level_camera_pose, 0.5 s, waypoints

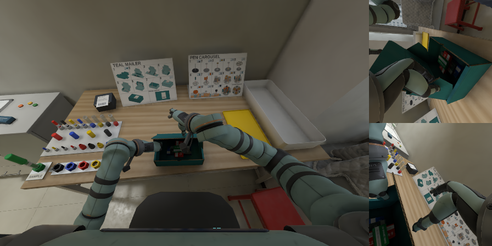R -31 398 306, -17 94 29, -59 -34 73, 81, tips 13 -9 103, 18 86 105, 4 88 105. L -130 526 284, -2 79 61, -100 2 -5, 0, tips 13 -23 104, 17 -32 101, 4 -33 102. Base. Head 0 49. Camera 664, 0 78 62, 100 0 0
R492600327483594529441466573081t500500500i500500500m500500500 L468631321498579561400502495000t500500500i500500500m500500500 B500500500 E500500

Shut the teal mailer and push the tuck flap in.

R492600327478594527448465578081i500502500 L467632321498579561400502495000t500501500i500499500m500500499 B499500500
